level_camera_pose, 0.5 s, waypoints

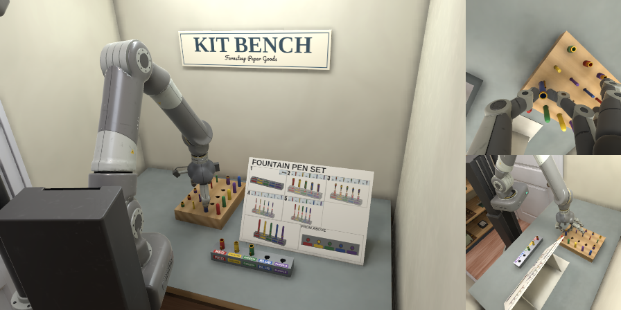R -155 771 1156, -1 100 7, -18 -7 98, 10, tips 0 -19 175, 30 111 168, 0 15 177, -30 111 167. Base. Camera 875, -3 45 89, 100 6 0
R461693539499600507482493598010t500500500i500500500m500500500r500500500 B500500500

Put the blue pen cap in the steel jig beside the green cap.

R470677521496600506448493585000t500508497i500488507m500487495r500486508
